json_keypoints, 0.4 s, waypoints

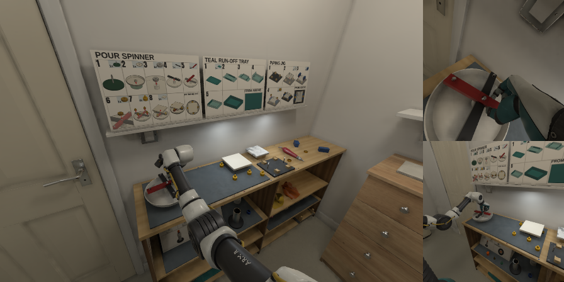R 692 -282 89, -2 8 -100, 100 -2 -2, 9, tips 15 30 124, 15 63 125, 7 45 62, -10 43 56, -22 42 51. Base. Head -38 24. Camera 86 -60 618, 71 -56 -44, -61 -79 2
{"arm": {"points": [694.0, -291.6, 208.9, 677.3, -281.6, 89.6, 705.9, -282.1, 89.0], "thumb": [14.9, 30.0, 124.1], "index": [15.3, 62.5, 125.1], "middle": [6.7, 44.6, 62.3], "ring": [-9.9, 43.2, 55.6], "little": [-21.9, 42.2, 50.9]}, "base": [0.0, 0.0, 0.000], "head": [-0.655, 0.419]}

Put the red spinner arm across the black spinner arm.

{"arm": {"points": [693.0, -291.3, 204.9, 680.8, -281.4, 85.5, 700.8, -281.9, 85.1], "thumb": [18.1, 57.8, 112.8], "index": [20.2, 35.2, 113.3], "middle": [6.7, 44.1, 62.6], "ring": [-10.2, 42.6, 55.8], "little": [-21.5, 42.3, 51.0]}, "base": [0.1, -0.2, 0.000]}
